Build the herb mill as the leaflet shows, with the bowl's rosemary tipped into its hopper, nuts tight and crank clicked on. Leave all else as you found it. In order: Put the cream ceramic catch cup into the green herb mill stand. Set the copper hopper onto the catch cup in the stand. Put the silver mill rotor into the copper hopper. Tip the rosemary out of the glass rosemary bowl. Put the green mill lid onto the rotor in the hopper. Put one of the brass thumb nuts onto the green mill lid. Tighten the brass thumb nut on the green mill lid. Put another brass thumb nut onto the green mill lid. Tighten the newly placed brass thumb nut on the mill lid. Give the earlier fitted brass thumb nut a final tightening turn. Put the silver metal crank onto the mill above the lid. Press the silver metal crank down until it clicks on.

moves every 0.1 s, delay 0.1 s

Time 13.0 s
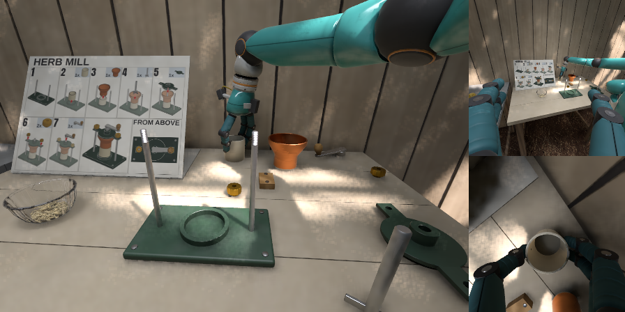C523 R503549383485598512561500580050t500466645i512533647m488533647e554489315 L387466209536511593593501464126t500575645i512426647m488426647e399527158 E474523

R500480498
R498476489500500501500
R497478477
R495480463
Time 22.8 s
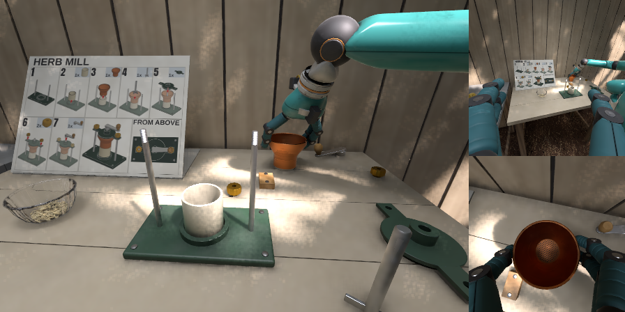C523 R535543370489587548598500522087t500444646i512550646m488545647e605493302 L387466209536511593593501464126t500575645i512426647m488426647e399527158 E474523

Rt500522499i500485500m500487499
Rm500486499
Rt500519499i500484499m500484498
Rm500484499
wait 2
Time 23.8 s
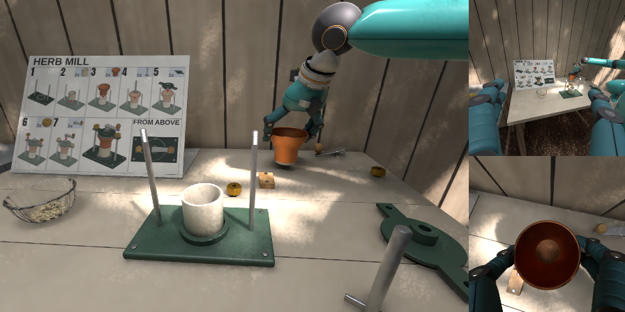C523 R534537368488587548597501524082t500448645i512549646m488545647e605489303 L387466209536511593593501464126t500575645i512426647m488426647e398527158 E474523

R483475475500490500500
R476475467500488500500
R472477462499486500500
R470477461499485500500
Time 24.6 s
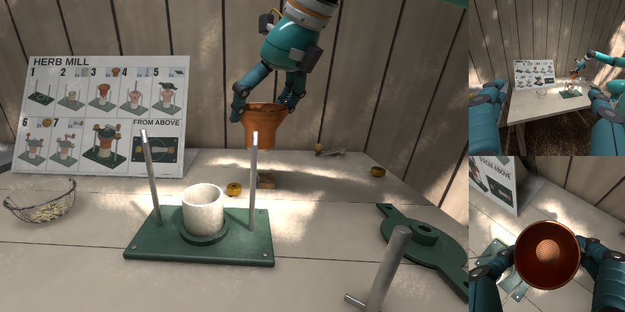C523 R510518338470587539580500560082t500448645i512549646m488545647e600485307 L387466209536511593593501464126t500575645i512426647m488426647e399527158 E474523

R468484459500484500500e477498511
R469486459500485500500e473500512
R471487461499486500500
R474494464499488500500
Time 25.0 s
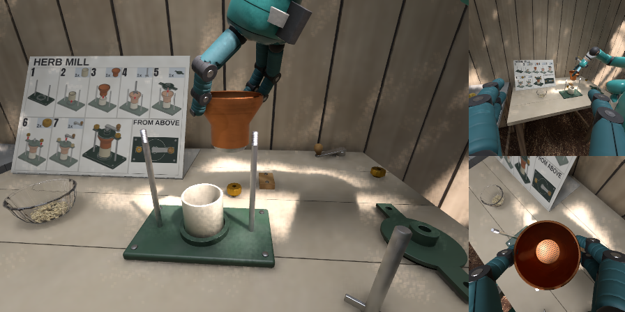C523 R497511320462587531565501576082t500448645i512549646m488545647e589484312 L387466209536511593593501464126t500575645i512426647m488426647e399527158 E474523

R480499474500491501500
R487507483500493500500
R494517491499496500500
R498523497
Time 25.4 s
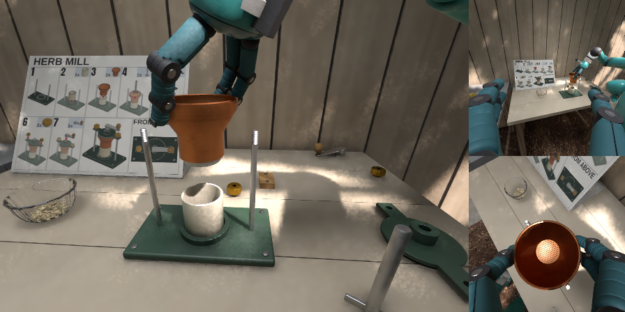C523 R490514311459587527556501583082t500448645i512549646m488545647e583487313 L387466209536511593593501464126t500575645i512426647m488426647e398527158 E474523

R500523500
R500518501
R500510500
hold
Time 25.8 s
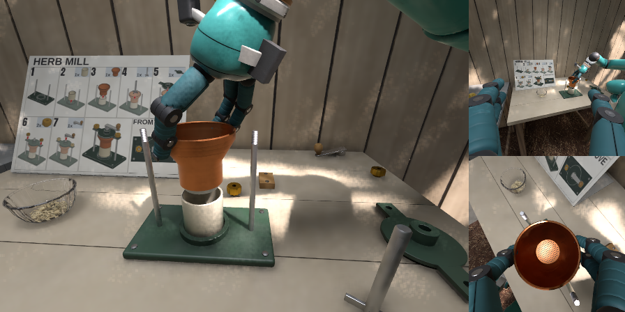C523 R490522311459587527556501583082t500448645i512549646m488545647e584492312 L387466209536511593593501464126t500575645i512426647m488426647e398527158 E474523

hold
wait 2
R500504500501500501500
R500508500502500501500
R500508500502500501500
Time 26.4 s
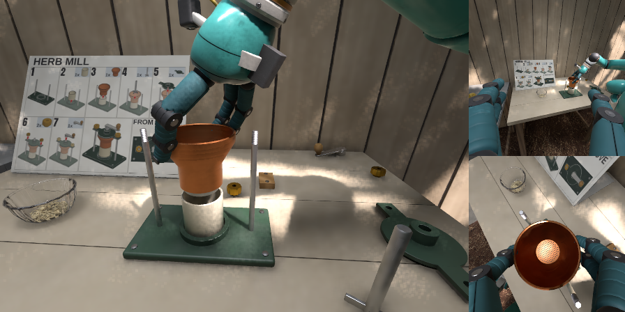C523 R490524311458586528556501583082t500448645i512549646m488545647e585493311 L387466209536511593593501464126t500575645i512426647m488426647e398527158 E474523

R500506500
R500507500
R500507500
hold
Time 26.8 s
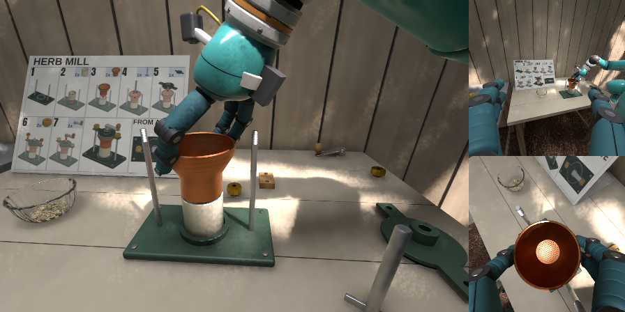C523 R490527312457586529556500583082t500448645i512549646m488545647e585495310 L387466209536511593593501464126t500575645i512426647m488426647e398527158 E474523

hold
R500501500t500514500i500488499m500488499
Rt500505500i500496500m500496500
Rt500499500i500501500m500501500
Rt500498500i500502500m500502500
Rt500497500i500503500m500503500
Rt500496500i500504500m500504500
Rt500490500i500510500m500513500
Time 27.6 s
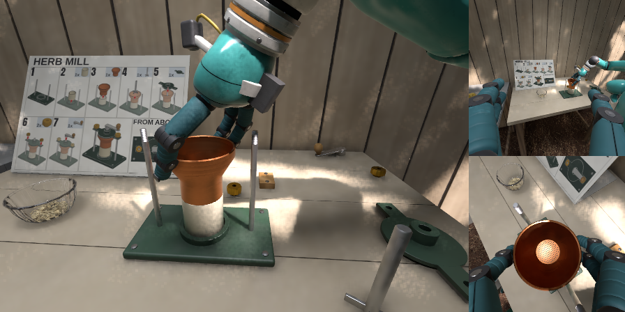C523 R490527312457586529556500583089t500444645i512553646m488549647e585495310 L387466209536511593593501464126t500575645i512426647m488426647e398527158 E474523

Rt500494500i500508500m500511500
Ri500505500
hold
Rt500501500
Rm500501500
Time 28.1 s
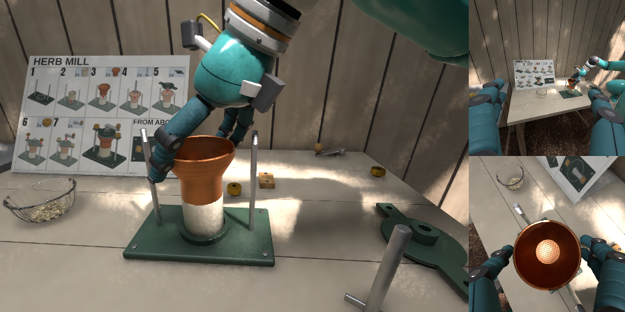C523 R490527312457586529556500583104t500439645i512560646m488560647e585495310 L387466209536511593593501464126t500575645i512426647m488426647e398527158 E474523

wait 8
R500499500
R500493500
R501487500
R501482500
R500481500
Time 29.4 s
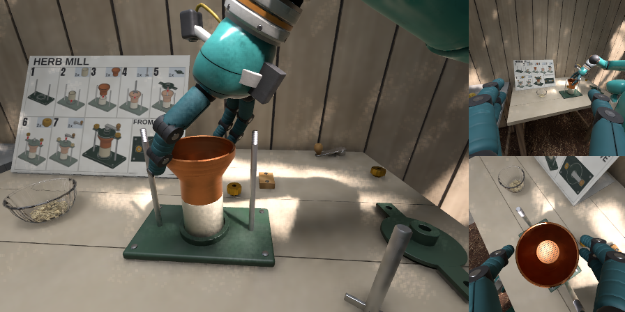C523 R490523312457586529556500583104t500439645i512560646m488560647e585493311 L387466209536511593593501464126t500575645i512426647m488426647e398527158 E474523

R499484500e498488503
R500490500
hold
hold
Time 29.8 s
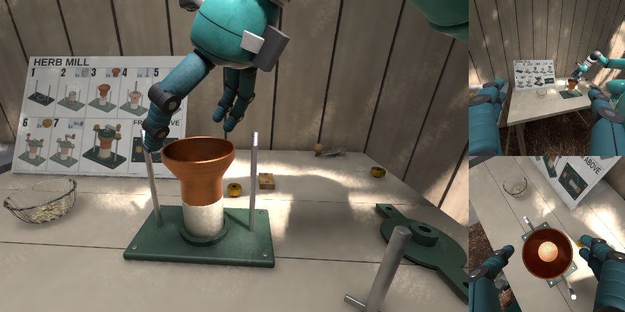C523 R490518312457586529556500583104t500439645i512560646m488560647e584490312 L387466209536511593593501464126t500575645i512426647m488426647e399528158 E474523

R500500500
hold
R501498500500499500500t500505501i500495500m500496500
R504493499499496501500t500513501i500487500m500489500
R509487498498493502500m500488500
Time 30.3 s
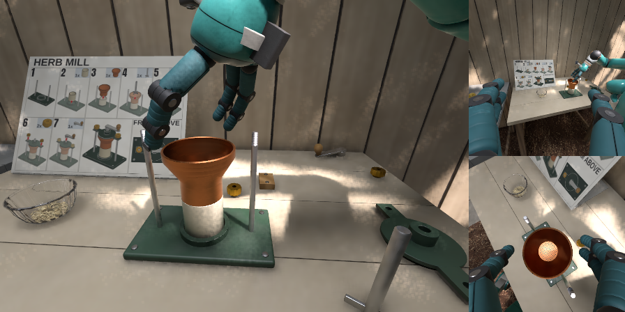C523 R490517311457586528555500584100t500441645i512558646m488558647e586489312 L387466209536511593593501464126t500575645i512426647m488426647e399528158 E474523

R523487495496487505500i500488500m500488500
R536490492495482507500t500504500i500488500m500488500
R541494490495480509500t500503500i500488500m500488500e570483463
R540497489495480511500t500505499i500488500m500488500e566476456
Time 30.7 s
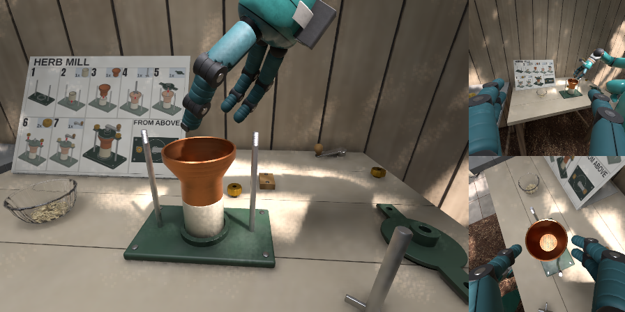C523 R502512308446583512535509593074t500452646i512543646m488544647e609483301 L387466209536511593593501464126t500575645i512426647m488426647e399528158 E474523

R537499490496481511500t500507499i500488500m500488500
R533500492498483511500t500509500i500488500m500488500
R528500493499485511500t500511500i500495500m500494500
R527502494499486510500t500512500i500495500m500495500e522518470
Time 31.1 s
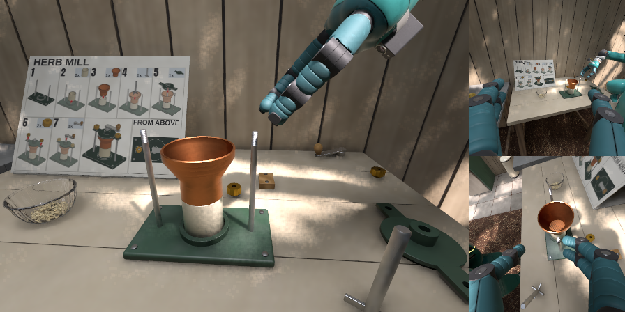C523 R517511304432573493507517598053t500460645i512529647m488530647e628475283 L387466209536511593593501464126t500575645i512426647m488426647e399527158 E474523

R529503493499485511500t500512500i500497500m500496500e516543471
R539505489499482516500t500504499i500495499m500495499e514559461
R548507486500480522500t500502500i500498500m500498500e508568453
R551510484501480524500t500506499i500496499m500495499e501564453
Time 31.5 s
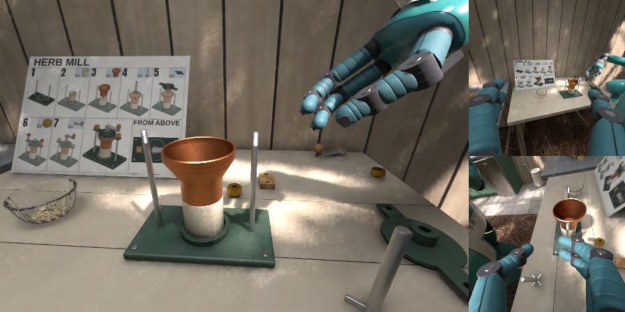C523 R532512299422557474480516597037t500471645i512525646m488525646e635499266 L387466209536511593593501464126t500575645i512426647m488426647e399528158 E474523

R547512483501482524500t500517496i500489497m500488497
R535513485501486520500t500501500i500499500m500499500
R521515487501490515500t500498501i500503501m500503501
R507515490500494509500
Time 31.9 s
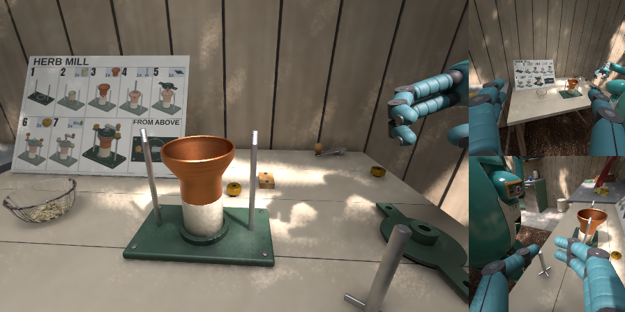C523 R549516292415531457456503590023t500479644i512519645m488519645e632515252 L387466209536511593593501464126t500575645i512426647m488426647e398527158 E474523

R498514493500497504500
R496508497m500502500
hold
hold
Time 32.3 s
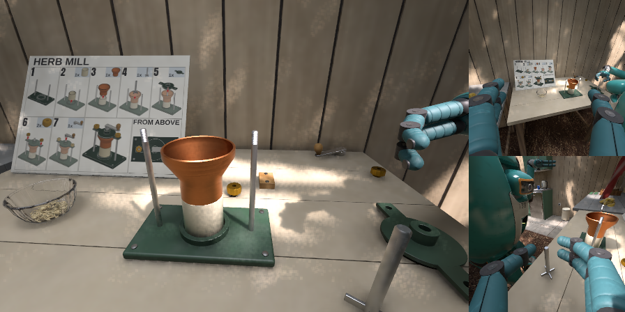C523 R549520290415526454452500588033t500474645i512524646m488525647e631518251 L387466209536511593593501464126t500575645i512426647m488426647e398527158 E474523

hold
R493504495
R486507491
R482510489
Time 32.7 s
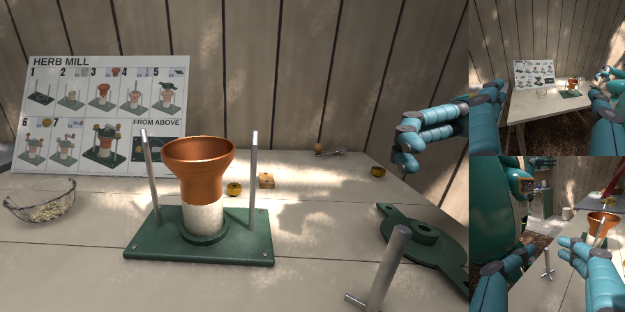C523 R546522288415526454452500588033t500474645i512524646m488525647e630519250 L387466209536511593593501464126t500575645i512426647m488426647e398527158 E474523

R482512488
R483515489
R485518491
R491521494
